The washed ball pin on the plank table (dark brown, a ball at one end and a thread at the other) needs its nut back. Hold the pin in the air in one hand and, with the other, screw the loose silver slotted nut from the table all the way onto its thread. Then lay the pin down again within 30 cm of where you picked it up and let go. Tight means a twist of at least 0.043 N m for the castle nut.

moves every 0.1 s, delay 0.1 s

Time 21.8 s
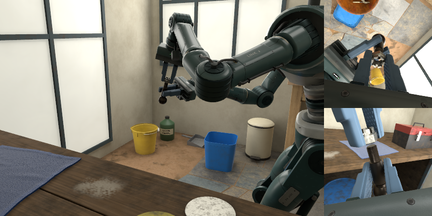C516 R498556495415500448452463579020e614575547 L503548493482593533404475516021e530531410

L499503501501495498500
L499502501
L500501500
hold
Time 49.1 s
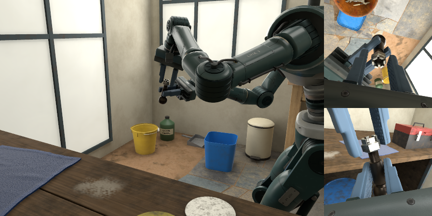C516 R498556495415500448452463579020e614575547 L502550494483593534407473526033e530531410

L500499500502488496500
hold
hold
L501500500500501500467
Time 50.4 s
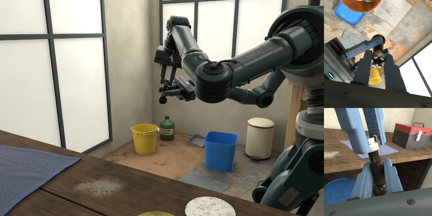C516 R498556495415500448452463579020e614575547 L502550494483593533405475520021e530532411

L501500500491552519500
L501501500491553519500
L501501500490554519500
L501500500490553519500
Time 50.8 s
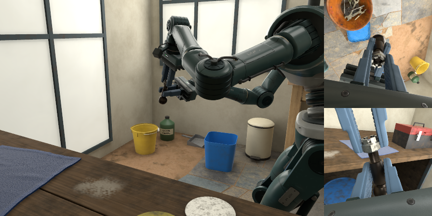C516 R498556495415500448452462579020e614575547 L502550494483593534453462580021e530529409

L501500500490553518500
L501501500490553518500
L501501500491554518500
L501501500490554518500
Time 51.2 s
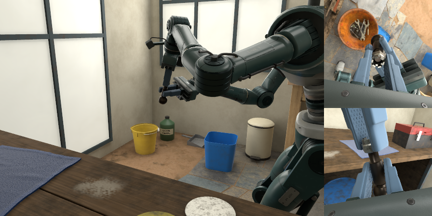C516 R498556495415500448451463579020e614575546 L502550494482593533532474591021e529527408

L501501500490554518500
L501501500490554518500
L501501499490553518500
L501501499490553518500
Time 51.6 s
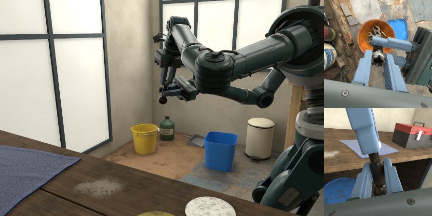C516 R498556495415500448451463579020e614575546 L502550494483593534591502542021e529526408

L501501499490554519500
L501501499490554519500
L501501499489553518500
L501501499489553518500e499493499
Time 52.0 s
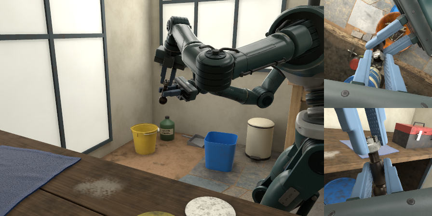C516 R498556495415500448451463579020e614575546 L502550494482592534589530466021e529524407

L501501500489553519500
L501501499490553519500
L501501499489553518500
L500501499489553518500
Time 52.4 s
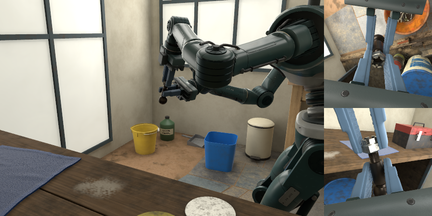C516 R498556495415500448451463579020e614575547 L502550494482592534529538412021e529522406

L500501500489553519500
L500501500490552519500
L501501499490548517512
L501501499494530510500
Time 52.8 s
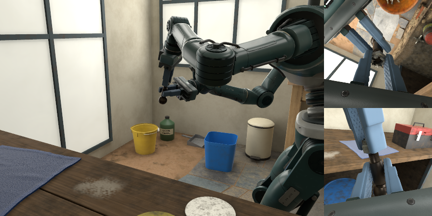C516 R498556495415500448452463579020e614575547 L502550494483592534450522416021e529521405

L500500500497511504500
hold
L500499500501497499500
L500499500504480493500
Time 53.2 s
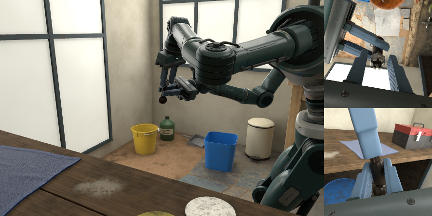C516 R498555495415500448452463579020e614575547 L502550494483593533429511431033e529521406

L500499500507461486500
L500500501509450482500
L500500500510447481500
L500500500509447481500
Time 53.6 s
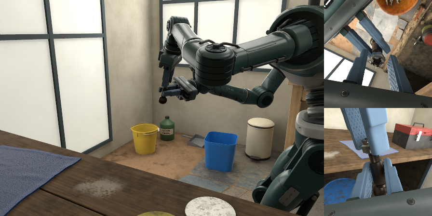C516 R498555495415500448452463579020e614575547 L502550494483593533470527409033e529521406

L500500500509447481500
L500500501510446481500
L500500500510446481500
L500500500510447481500
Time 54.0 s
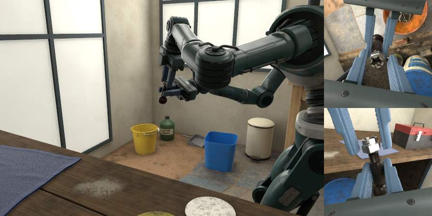C516 R498556495415500448452463579020e614575547 L502550494483593533550537422033e529523407

L500499500510447481500
L500500500510447480500e500500500
L500500500509447480500
L499500500509447481500
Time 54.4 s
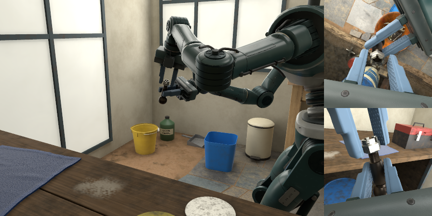C516 R498556495415500448452463579020e614575547 L502550494484593534597522486033e529524407

L500500500509447481500
L500500500509447481500
L500500500509447481500
L500500500510447481500
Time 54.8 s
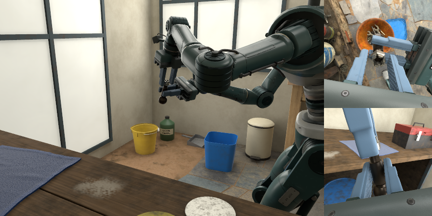C516 R498556495415500448452463579020e614575547 L502550494484593533580492560033e529525408

L501500500510447481500
L501500500509446481500
L500499500509447481500
L500500500509447481500
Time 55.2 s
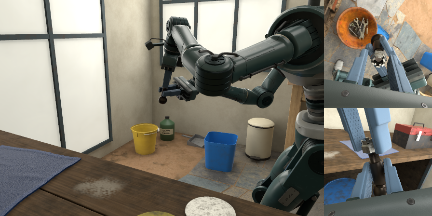C516 R498556495415500448452463579020e614575547 L502550494483593534511468594033e529527408

L500500500510446480500
L500500500510447481500
L500500500509447481500
L500500500509449481500
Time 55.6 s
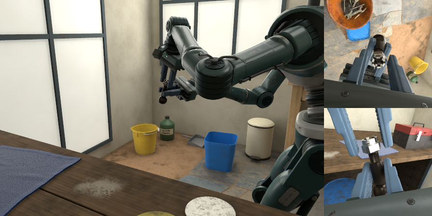C516 R498556495415500448452463579020e614575547 L502550494483593534434464566033e530530409

L500500500508453483500
L500500500505470489500
hold
hold
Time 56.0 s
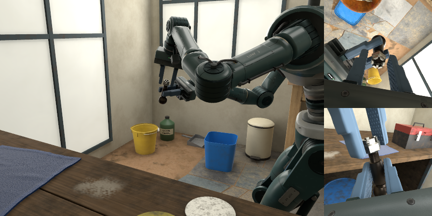C516 R498556495415500448452463579020e614575547 L502550494483593533403479510033e530532410

L500500500500500500500
hold
L500500500500500500467
hold
hold
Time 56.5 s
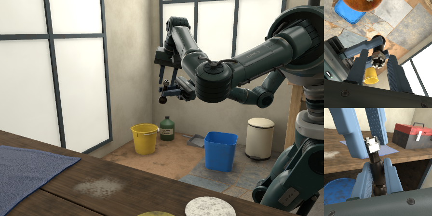C516 R498556495415500448452463579020e614575547 L502550494483593533402480508028e530532411

hold
L500499500499503501500
L500500500497520507500
L500500500493539514500
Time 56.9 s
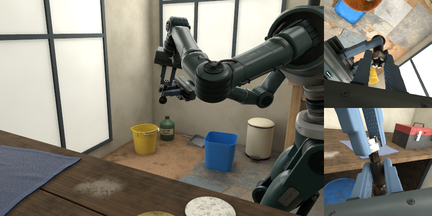C516 R498555495415500448452463579020e614575546 L502550494483593533403479510021e530532411

L501500500491550518500
L501500500491552519500
L501500500491553519500
L501500500491553519500
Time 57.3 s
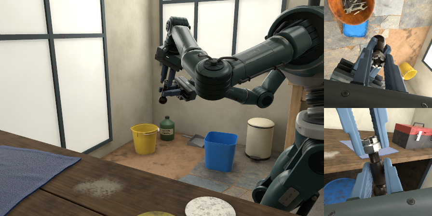C516 R498556495415500448452463579020e614575546 L502550494483593533436464568021e530530409

L501500500491553519500
L501500500490553518500
L501500500490554518500
L501500500490554519500
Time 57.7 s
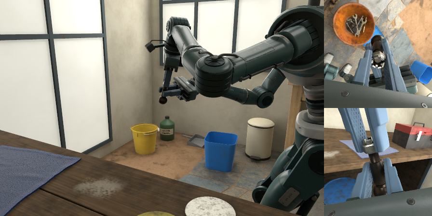C516 R498556495415500448452463579020e614575546 L502550494483593534512468594021e529528408

L501500499491553518500
L501500499491553518500
L501500499490553518500
L501500499490553519500
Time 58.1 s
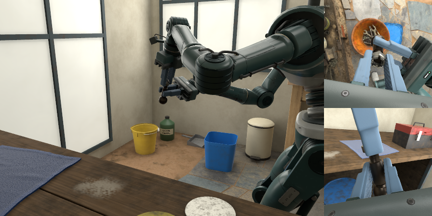C516 R498556495415500448451463579020e614575546 L502550494483592534581493559021e529526407

L501500499490553519500
L501500499490554519500
L501500499489553519500
L500500499489554519500
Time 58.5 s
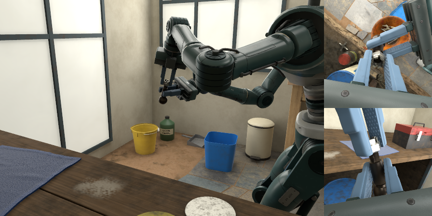C516 R498556494415500448451463579020e614575546 L502550494483592534596523485021e529524407

L500501499490553519500
L500501499490553519500
L500500499489552519500
L500500499489553519500e499493499
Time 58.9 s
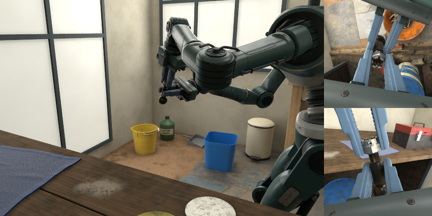C516 R498556495415500448451463579020e614575547 L502551494483592534549538421021e529523406

L500500499490553519500
L500500499490553519500
L501500499490552519500
L500500500491547518512
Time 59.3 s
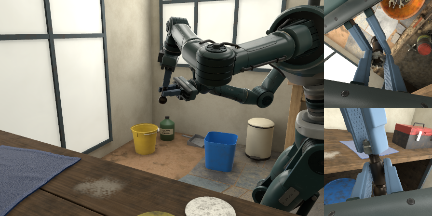C516 R498555495415500448452463579020e614575547 L502550494483592534469528409021e529521406

L500500500494530511500
L500500500497512504500
hold
L500500500500496499500
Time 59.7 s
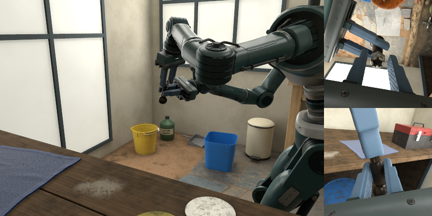C516 R498556495415500448452463579020e614575547 L502551494484593534429512431033e529521406

L500499500504479493500
L500499500507461486500
L500500500509451482500
L500500500509448481500
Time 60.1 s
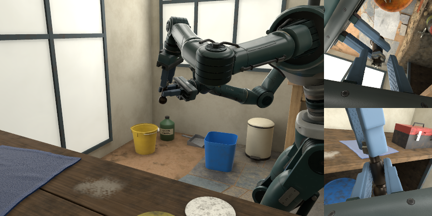C516 R498556495415500448452463579020e614575547 L502550494483593533453522415033e529521406

L501500500509447481500
L501500500510447481500
L501500500510446481500
L500500500509447481500
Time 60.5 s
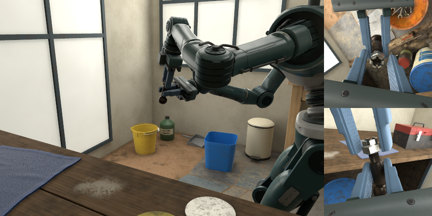C516 R498556495415500448452463579020e614575547 L502551494483593533531537413033e529522406

L500500500509447481500
L500500500510446480500
L500500500510447481500
L500500500510447481500
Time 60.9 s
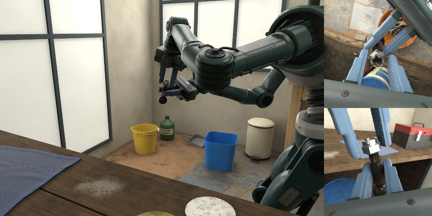C516 R498556495415500448452463579020e614575547 L502550494484593533590528467033e529524407

L500500500509447481500
L500500500509447480500
L500500500510447480500
L500500500510447481500
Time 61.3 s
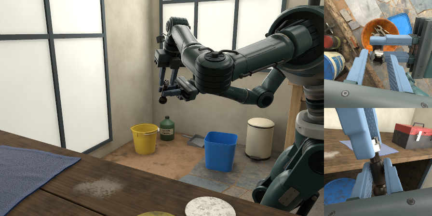C516 R498556495415500448452463579020e614575547 L502551494484593534590500543033e529526408

L501500500509447481500e500501501
L500500501509447481500
L500500500509446481500
L500500500509447481500
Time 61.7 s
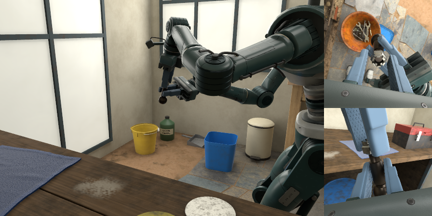C516 R498555495415500448452463579020e614575547 L502551494483593534531472591033e530527408

L500499500510447481500
L500499500510446480500
L501500500510447480500
L500500500509448481500
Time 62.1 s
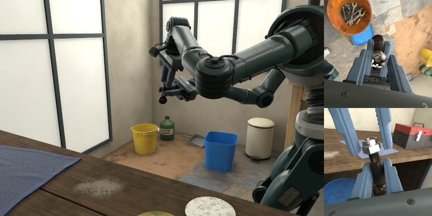C516 R498556495415500448452463579020e614575547 L502550494483592534451462578033e530529409

L500500500509449481500
L500500500508452482500
L500500500505470489500
L500500500502488496500
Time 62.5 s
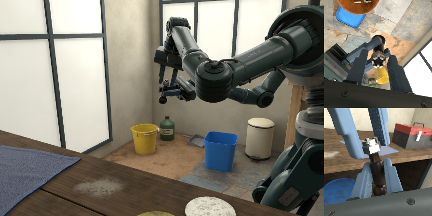C516 R498556495415500448452463579020e614575547 L502551494483593534405476518033e530532410

hold
hold
L500500500500501500467
hold
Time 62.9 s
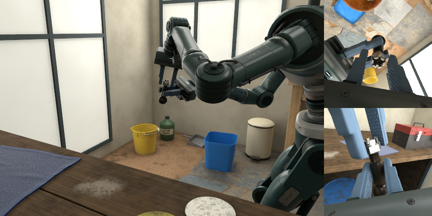C516 R498556495415500448452463579020e614575547 L502551494483593534402479507033e530532410

hold
hold
L501500500499503501500
L501500500496520508500
